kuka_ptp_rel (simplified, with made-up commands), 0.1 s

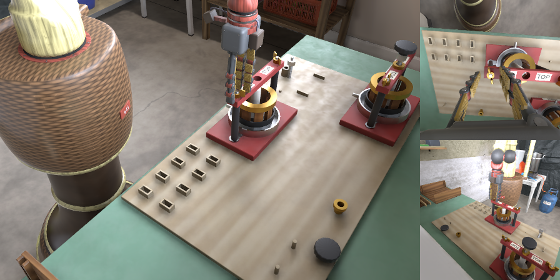R joints 1 7 37 100 -1 36 15, 521 -10 961, -1 -1 -100, 27 96 -1, 50. Torso joints 265. Camera 663 -780 1530, -19 70 -69, 96 26 0

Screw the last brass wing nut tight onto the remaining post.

PTP_REL {A1 0.09, A2 0.05, A3 -0.03, A4 -0.02, A5 0.14, A6 0.01, A7 -11.89}
